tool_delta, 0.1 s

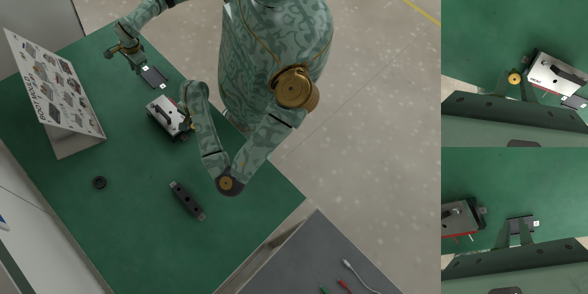R -231 1029 795, 1 100 0, -72 0 70, 18. L 4 1021 551, 1 100 -1, -81 1 59, 25. Base. Camera 1162, 9 90 42, 99 -10 0

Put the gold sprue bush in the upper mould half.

R500500500 L485506496499499506475 B500500500
